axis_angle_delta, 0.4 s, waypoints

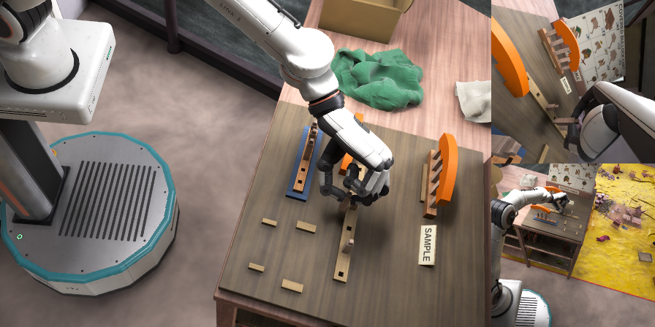R 766 -327 100, -8 -59 -80, 97 -23 8, 0, tips 24 50 154, 26 79 156, 9 62 94, -14 58 84, -30 58 76. Base. Camera 554 -720 838, 1 54 -84, 100 6 5

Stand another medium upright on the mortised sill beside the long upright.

position: -5.5 7.4 0.6; rotation: -0.08 -0.29 -0.95 0.6; thumb: 0.1 0.7 -0.2; index: 0.1 -0.6 -0.3; middle: 0.0 0.2 -0.5; ring: -0.1 0.3 -0.4; little: 0.0 0.2 -0.4
base: 0.0 0.0 0.0
